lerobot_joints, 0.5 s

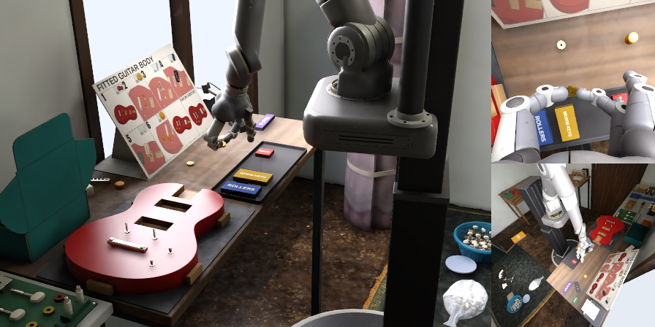R joints 32 33 13 142 38 -18 60, 442 -150 84, 29 -15 -95, -39 -92 3, 13, tips 0 -21 158, 30 98 175, 0 15 160, -30 95 176. Torso joints 841. Base. Camera -62 1448 855, 24 -86 -45, -97 -25 -3
{"j1.pos": 32.4, "j2.pos": 33.2, "j3.pos": 12.9, "j4.pos": 141.5, "j5.pos": 38.4, "j6.pos": -18.0, "j7.pos": 60.3, "grip.pos": 8, "thumb_x.pos": 0.0, "thumb_y.pos": -20.8, "thumb_z.pos": 158.3, "index_x.pos": 30.3, "index_y.pos": 97.6, "index_z.pos": 175.5, "middle_x.pos": 0.0, "middle_y.pos": 15.2, "middle_z.pos": 159.9, "ring_x.pos": -30.3, "ring_y.pos": 95.0, "ring_z.pos": 176.3, "t1.pos": 841.3, "forward.pos": 0.0, "left.pos": 0.0, "turn_left.pos": 0.0}

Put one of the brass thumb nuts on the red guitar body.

{"j1.pos": 7.8, "j2.pos": 29.8, "j3.pos": 6.3, "j4.pos": 141.9, "j5.pos": 45.6, "j6.pos": -9.8, "j7.pos": 48.8, "grip.pos": 0, "thumb_x.pos": 0.0, "thumb_y.pos": -16.1, "thumb_z.pos": 156.0, "index_x.pos": 30.3, "index_y.pos": 97.2, "index_z.pos": 175.6, "middle_x.pos": 0.0, "middle_y.pos": 9.1, "middle_z.pos": 156.9, "ring_x.pos": -30.3, "ring_y.pos": 94.8, "ring_z.pos": 176.4, "t1.pos": 841.3, "forward.pos": -0.1, "left.pos": 0.0, "turn_left.pos": 0.0}
